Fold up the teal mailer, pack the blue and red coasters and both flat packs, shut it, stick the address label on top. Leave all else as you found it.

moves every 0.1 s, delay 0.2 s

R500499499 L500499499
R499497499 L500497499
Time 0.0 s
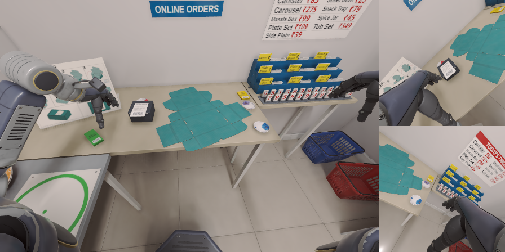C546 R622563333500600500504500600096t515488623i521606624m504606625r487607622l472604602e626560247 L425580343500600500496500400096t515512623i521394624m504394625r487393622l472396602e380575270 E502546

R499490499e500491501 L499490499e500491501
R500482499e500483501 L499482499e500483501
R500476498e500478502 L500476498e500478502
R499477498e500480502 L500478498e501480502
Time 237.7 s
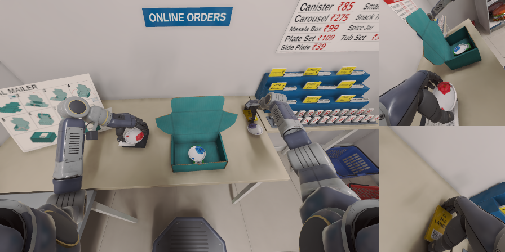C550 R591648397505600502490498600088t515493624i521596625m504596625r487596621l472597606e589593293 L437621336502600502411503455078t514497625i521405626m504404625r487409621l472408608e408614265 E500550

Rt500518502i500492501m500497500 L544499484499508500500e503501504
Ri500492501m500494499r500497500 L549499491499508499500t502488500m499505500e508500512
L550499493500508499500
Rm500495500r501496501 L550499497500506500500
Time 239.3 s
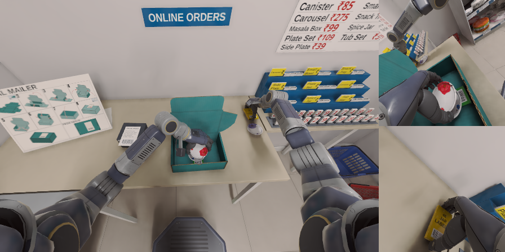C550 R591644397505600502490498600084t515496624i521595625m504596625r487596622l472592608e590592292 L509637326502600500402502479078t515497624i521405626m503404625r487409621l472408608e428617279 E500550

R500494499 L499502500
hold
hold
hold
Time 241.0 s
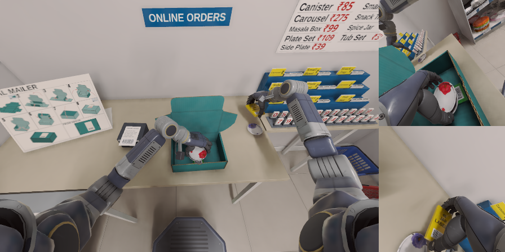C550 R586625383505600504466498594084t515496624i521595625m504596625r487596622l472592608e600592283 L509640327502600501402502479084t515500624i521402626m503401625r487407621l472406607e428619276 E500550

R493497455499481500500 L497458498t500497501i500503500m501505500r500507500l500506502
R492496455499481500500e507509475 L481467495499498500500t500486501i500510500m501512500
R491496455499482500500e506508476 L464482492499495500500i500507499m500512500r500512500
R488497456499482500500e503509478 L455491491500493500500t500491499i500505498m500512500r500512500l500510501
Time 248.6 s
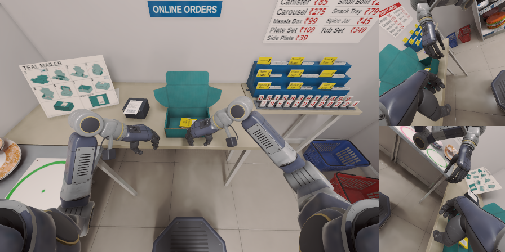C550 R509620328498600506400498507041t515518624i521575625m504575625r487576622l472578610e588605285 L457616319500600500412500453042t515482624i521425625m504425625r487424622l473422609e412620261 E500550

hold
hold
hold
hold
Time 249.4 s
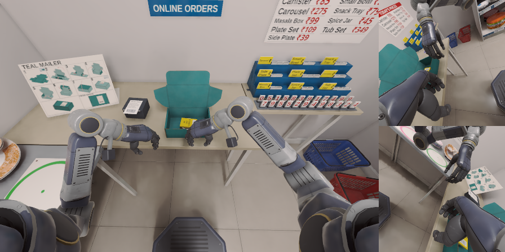C550 R509620327499600505400498507041t515518624i521575625m504575625r487576622l472578610e589604283 L457617318500600500412500453042t515482624i521425625m504425625r487424622l473422609e413620259 E500550

R506482522501515504500t500504500m500499500 L514503540500507500500t500495500i500505500m500505500r500505500l500504500
R507479528501517505500t500502500m500498500 L517505548500508500500l500504500
R507479528502517504500t500504500i500498500 L517505549501508500500t500499500i500501500m499500500r500502500l500503500
R507479526502517504500t500499500i500500501 L516504548501508500500t500495500i500502500m500501500l500502500
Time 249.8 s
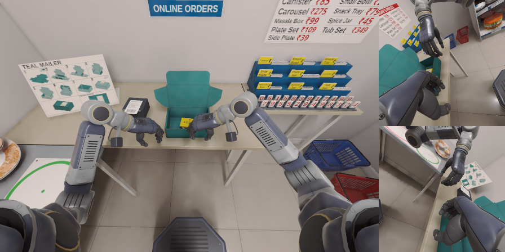C550 R510615334495600507402494521038t515521624i521573625m504574625r487574622l472576610e589604284 L461618330500600499409500459035t515478624i521428625m504428625r487428622l473425609e411616267 E500550

R506479525502517505500t500499500i500501500 L516503547501508500500t500499500i500501500
R506479525502517505500i500501500 L517503547501507500500t500495499i500503499m500503499
R507479525502517504500e501489509 L517504548501507499500t500501500i500500501m500501500
R507480526501517504500e501488510 L516504548501508499500i500499500
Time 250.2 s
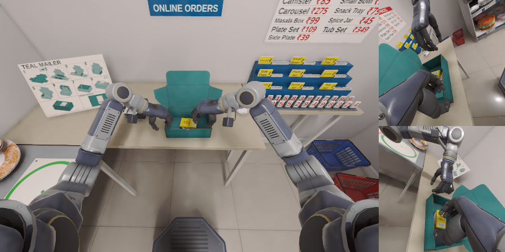C550 R513606346491599511412487546037t515521624i521573626m504573625r487574622l472576610e589601286 L468620351499600499404499471030t515475624i521430625m504430625r487429622l473427609e413606284 E500550

R506480526501517505500 L515504544501508500500
R506480525502517505500 L510502526
R505479525502517504500 L503499508
R500476522502517503500
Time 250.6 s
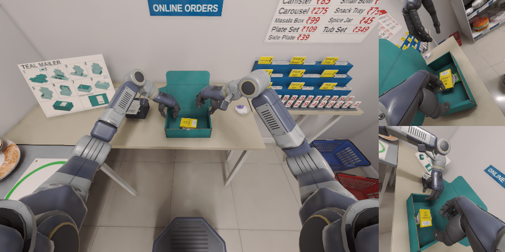C550 R516597358487598515428481567037t515521624i521573626m504573625r487574622l472576610e589596290 L475622371500600499402499482031t515476624i521430625m504430625r487429622l473427609e422593299 E500550

R494474518503517503500
R487472514503517502500 L499500498
R481470511503517501500
R477468509503517501500e478472524 L500500499
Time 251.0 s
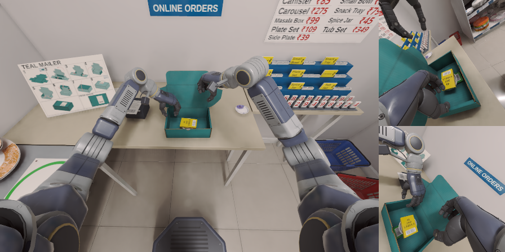C550 R515587368487597521449475583037t515521624i521573626m504573625r487574622l472576610e586591296 L475622372500600500402500482031t515476624i521430625m504430625r487429622l473427609e423591301 E500550

R477468510503517501500e475470523
R480472516503515501500e473472520
R484478525502512501500e475476515
R489486537501508500500
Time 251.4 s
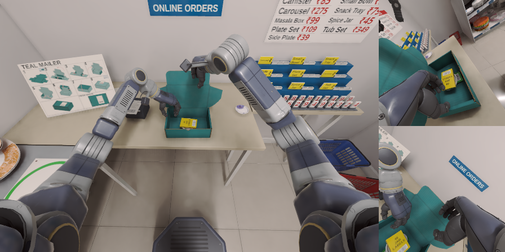C550 R506573374492596528472471592037t515521624i521573626m504573625r487574622l472576610e576579306 L475622372500600500402500481031t515476624i521430625m504430625r487429622l473427609e423591301 E500550

R493493542501504500500
R497498527
R500499508
hold
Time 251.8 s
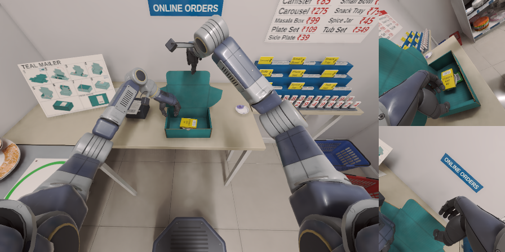C550 R501568390495595529483470594037t515521624i521573626m504573625r487574622l472576610e565569312 L475622371500600500402500481031t515476624i521430625m504430625r487429622l473427609e424592301 E500550

hold
hold
hold
hold
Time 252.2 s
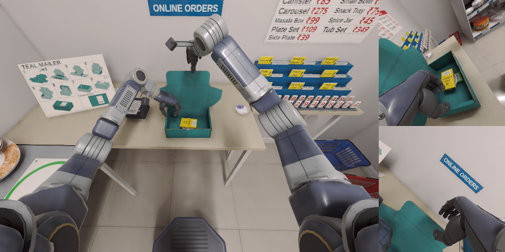C550 R501568391494595530482469594037t515521624i521573626m504573625r487574622l472576610e564568313 L475622371500600500402500481031t515476624i521430625m504430625r487429622l473427609e423592301 E500550

L500500499
hold
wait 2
R500511502 L501510499
R499522506 L501520498
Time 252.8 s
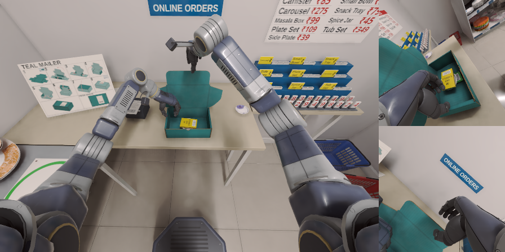C550 R501568391494595530482469594037t515521624i521573626m504573625r487574622l472576610e564569312 L475622371500600500402500481031t515476624i521430625m504430625r487429622l473427609e423592301 E500550

R499525508 L500520498
R499523507 L500513499
R499514503 L500510498e500500500
Lt499501501
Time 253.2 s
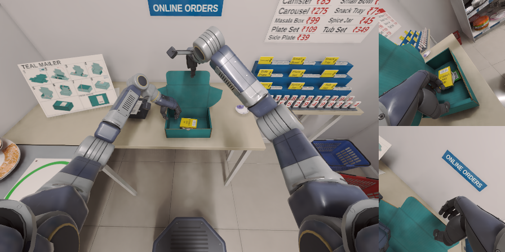C550 R501576393494595530482470594037t515521624i521573626m504573625r487574622l472576610e564573312 L475628372500600500402500481031t516476624i521430625m504430625r487429622l473427609e424594300 E500550

hold
hold
Rt500504500i500495500m500495500r500494500l500496500 Lt499502501
hold
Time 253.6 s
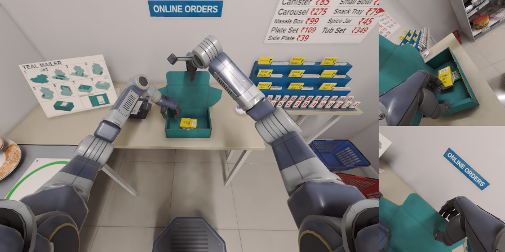C550 R500579395494595530482469593037t515521624i521573626m504573625r487574622l472576610e564575312 L475628372499600500402499481030t515475624i521430625m504430625r487429622l473427609e424593301 E500550

Rt500504500i500494500m500495500r500494500l500496500
Rt500504500i500494500m500495500r500494500l500495500 L499510499
Ri500494500m500495500r500494500l500495500 Lt498502501
Rt500504500i500494500m500495500r500494500l500494500
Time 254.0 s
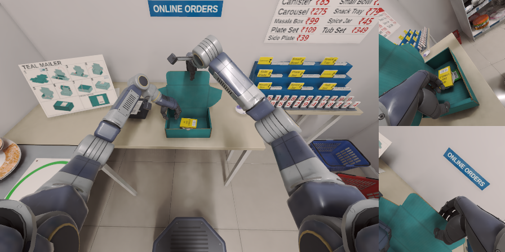C550 R500579395494595530482469593030t515524624i521569626m504568625r487569622l472573610e563575312 L475628372499600500402499481031t516476624i521430625m504430625r487429622l473427609e424593301 E500550

Rt500504500i500494500m500495500r500494500l500494500
Rt500504500i500494500m500495500r500494499l500494500
Rt500504500i500494500m500495500r500494499l500494500
Rt500504500i500494500m500495500r500494500l500494500
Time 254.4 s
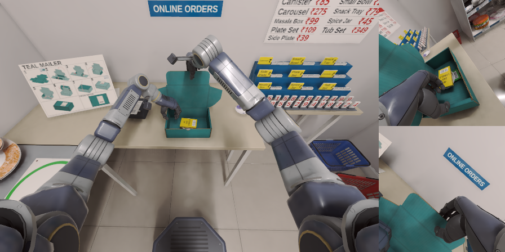C550 R500579395494595530482469593017t515529624i521561626m504561625r487560622l472565610e563575312 L475628372499600500402499481031t516476624i521430625m504430625r487429622l473427609e424593301 E500550

Rt500504500i500493499m500495500r500495500l500494500 Lt497503501
Rt500505500m500495500l500494500
Rt500505500m500495500r500498500
Rt500504499m500500499r500496500l500494499 Lt497503501
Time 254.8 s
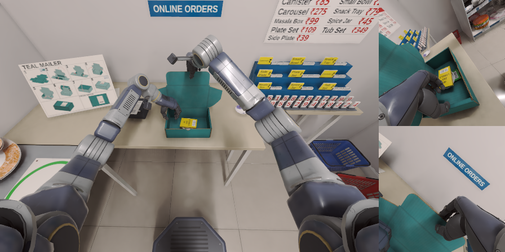C550 R500579395494595530482469593007t515533624i521554626m504556625r487554622l472558610e563575312 L475628372499600500402499481031t516476624i521430625m504430625r487429622l473427609e424593301 E500550

Rt501510496i499493497m500499498
Rt501517493i499489495m500498498
R500500499502500500500t501518493i499488495
R500500496506500501500i499488495m500497499r500498500e509506497
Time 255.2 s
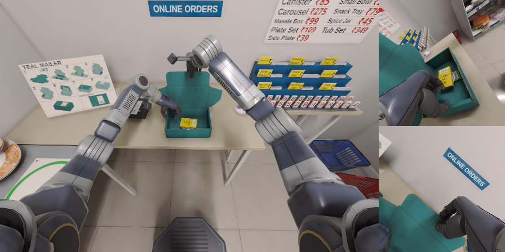C550 R500579395494595530482469594001t516536624i521552626m504552624r487549622l472550609e563575312 L475628372499600500402499481031t515476625i521430625m504430625r487429622l473427609e424593301 E500550

R501501494510500502500i498487495
R501502494511500502500r501496498 Lt496504501
R501504495512500502500i499487495
R501507496513500503500
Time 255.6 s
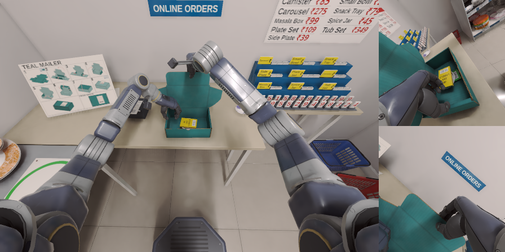C550 R500579394493592538483461591000t516538624i521552625m504550624r487548622l472550609e567578310 L475627372499600500402499481031t515476625i521430625m504430625r487429622l473427609e424593301 E500550

R501511497514500503500
R501515499515500503500
R501518501516501503500
R501522502516501503500 Lt498503500
